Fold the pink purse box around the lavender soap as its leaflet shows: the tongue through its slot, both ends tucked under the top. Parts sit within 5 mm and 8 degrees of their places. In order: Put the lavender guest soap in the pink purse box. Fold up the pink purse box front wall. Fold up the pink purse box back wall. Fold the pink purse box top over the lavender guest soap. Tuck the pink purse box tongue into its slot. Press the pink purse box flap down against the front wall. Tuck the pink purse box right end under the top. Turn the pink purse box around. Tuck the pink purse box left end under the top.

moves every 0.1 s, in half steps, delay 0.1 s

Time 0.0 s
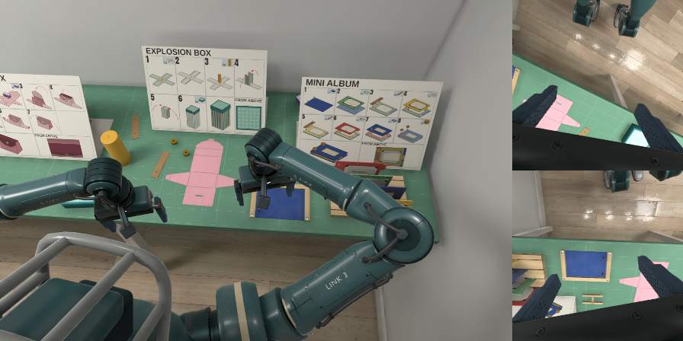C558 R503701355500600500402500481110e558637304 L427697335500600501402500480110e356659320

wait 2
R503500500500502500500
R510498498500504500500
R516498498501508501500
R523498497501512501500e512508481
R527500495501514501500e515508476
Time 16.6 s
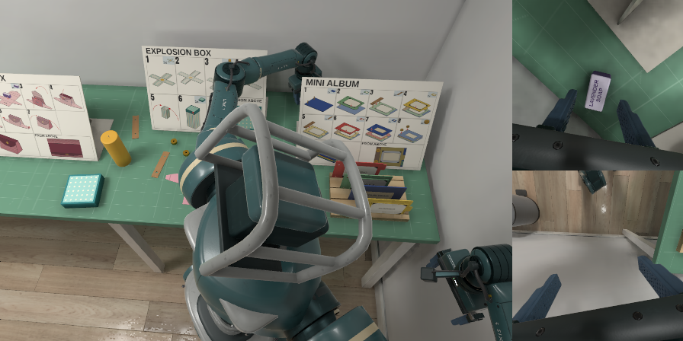C558 R601708298500600500480500598110e603675226 L542752484511599506414513451058e478681436

L500502500
L500500500
hold
L501510501
L503526503
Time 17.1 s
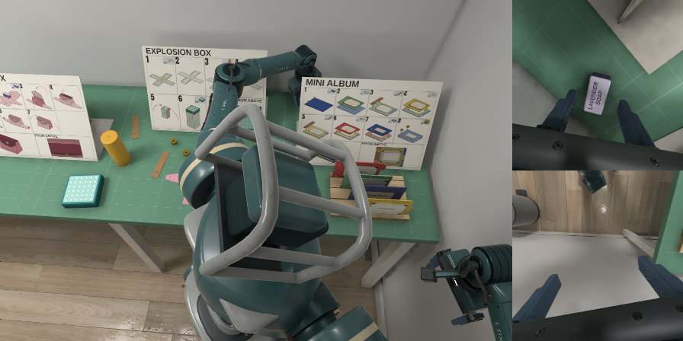C558 R601708298500600500480500598110e603675226 L542753484512599507414513451058e478682436

L503538503500498500500
L503538503
L503526500
hold
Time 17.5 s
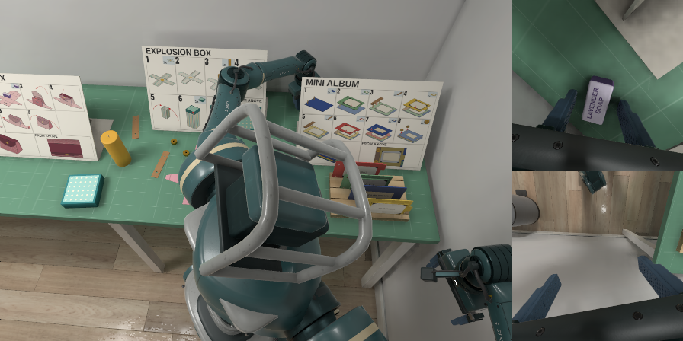C558 R601708298500600500480500598110e603675226 L543760485512599507414513450058e481685436

hold
L500502500500500500460
L500502500500500500460
L500502500500500500460
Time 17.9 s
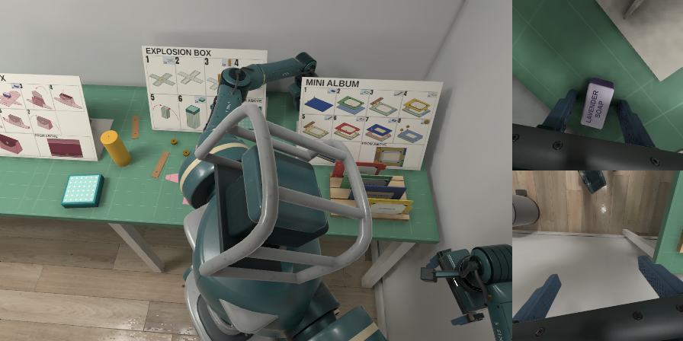C558 R601708298500600500480500598110e603675226 L543761485511599507414513450054e481685435

L501502501500500500460
L501500501500500500460
L500500500
hold
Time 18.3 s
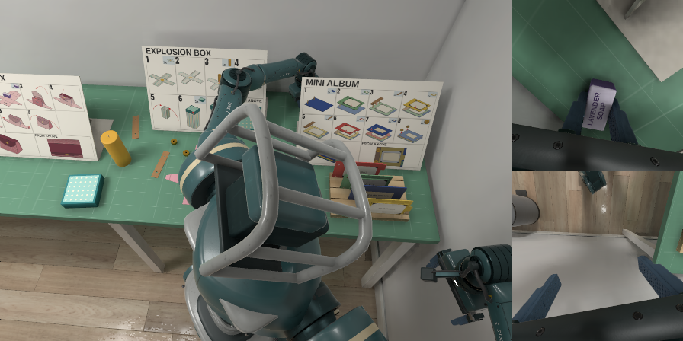C558 R601708298500600500480500598110e603675226 L543761485511599507414513450029e481686435

L499490501
L499474501
L500464503e496478504
L499464501
L497476503
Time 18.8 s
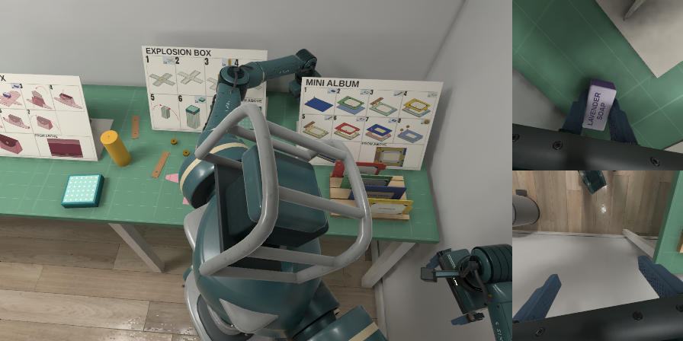C558 R601708298500600500480500598110e603675226 L543757485511599507414513450029e480683436

L499490501
hold
hold
L500476500
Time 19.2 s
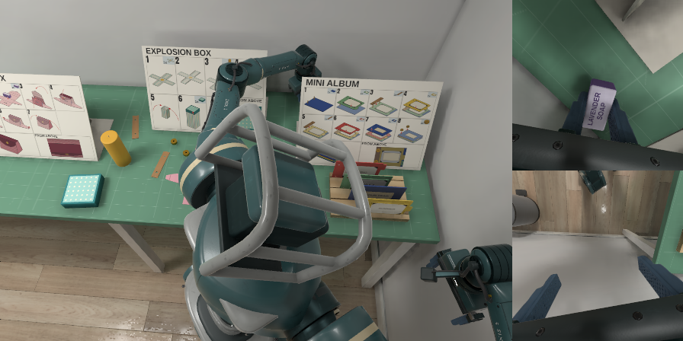C558 R601708298500600500480500598110e603675226 L542754486511599507414513450029e479682436

L500450500
L499420501
L497400500
L497390497499500501500
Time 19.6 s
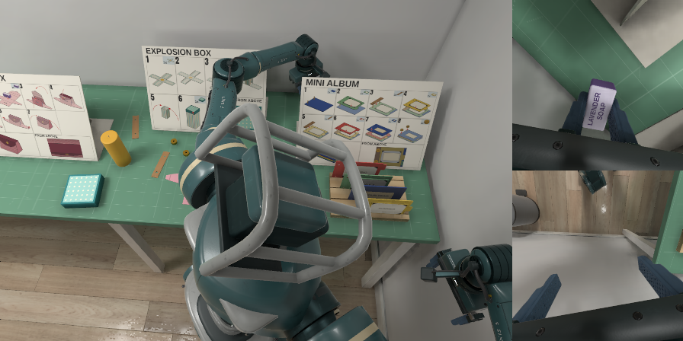C558 R601708298500600500480500598110e603675226 L542741486512599507414513451029e477678436

L499390496
L500392489496500504500
L502394477495500509500
L504394470495500511500
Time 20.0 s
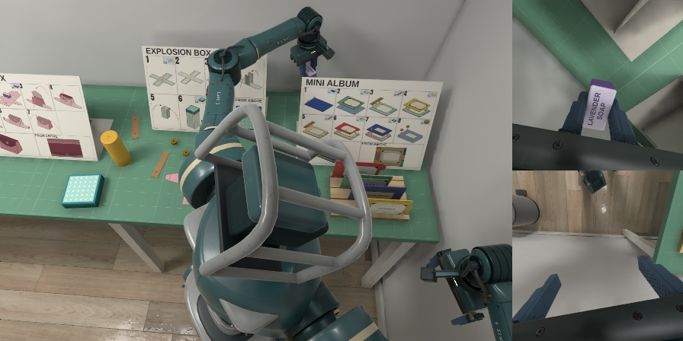C558 R601708298500600500480500598110e603675226 L541717484509599505414511451029e476670436

L505396466493500513500
L508402455493498510500
L510410443e508460494
L513418432497496503500e498462493
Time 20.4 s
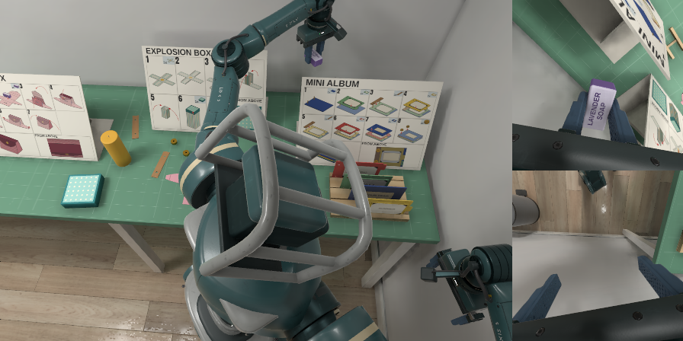C558 R601709298500600500480500598110e603675226 L542696475502600501414502450029e481662435

L517430422497494503500
L529460409499492501500
L542488399499488501500e503486494
L549510389499486501500e511484494
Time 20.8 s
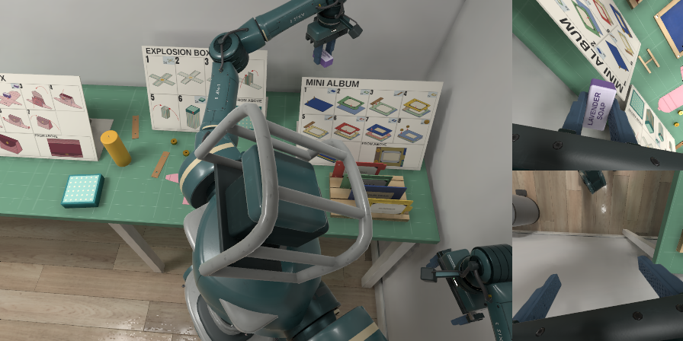C558 R601709298500600500480500598110e603675226 L547684457500600501416501446029e480656434

L553522384500486500500e521490495
L554534383499486499500e530498495
L556540382499486499500
L556546379499486499500
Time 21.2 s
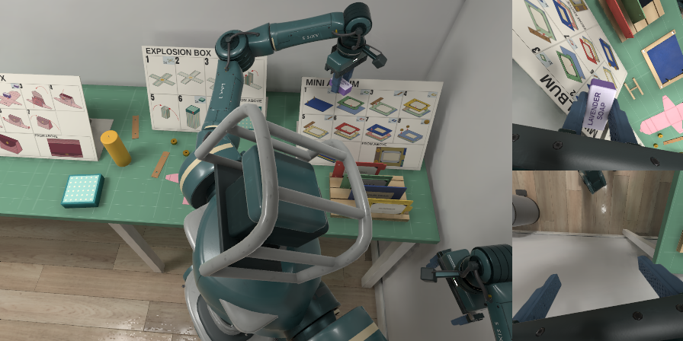C558 R601709298500600500480500598110e603675226 L558689432500600500423500437029e485653433

L556546379499486499500
L554546380499486499500
L554546380499488499500e573498476
L553546379499488499500e579496467
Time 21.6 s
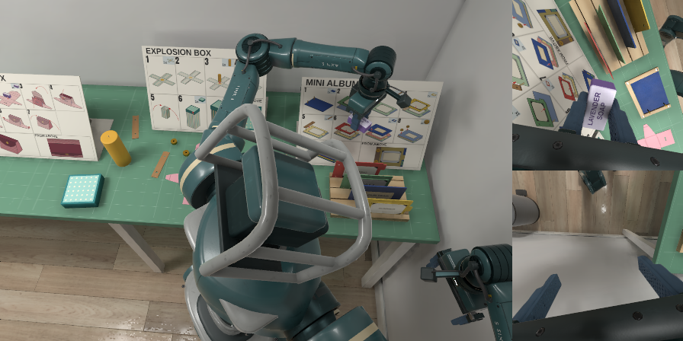C558 R601708298500600500480500598110e603675226 L569699406500600500429500429029e497654430

L551546383499486499500
L542538404500488500500
L531526433500492500500
L516512466500496497500
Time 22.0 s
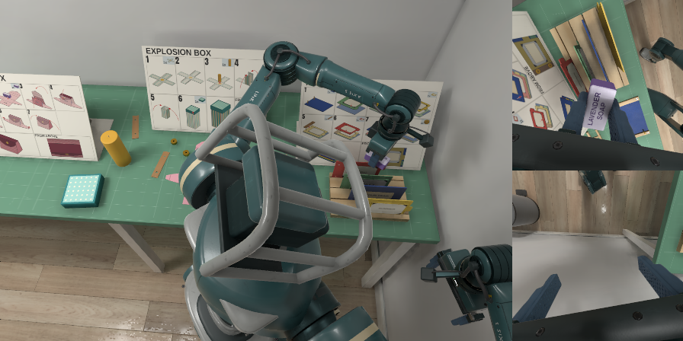C558 R601709298500600500480500598110e603675226 L579707383499600500436499423029e514654423

L505504489
hold
hold
hold
B496503505
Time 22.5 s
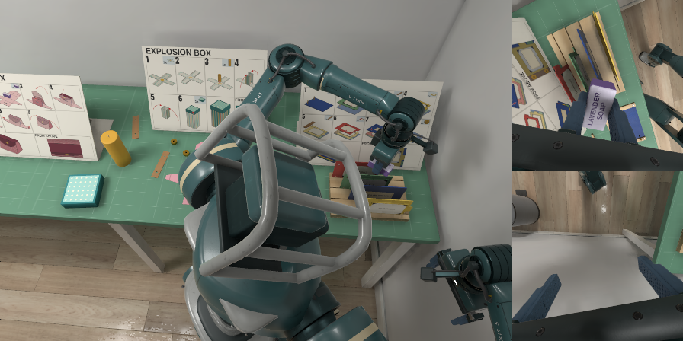C558 R601708298500600500480500598110e603675226 L580708381500600500437500423029e517654421

B490508514
B483513524
B476518533
B470523541
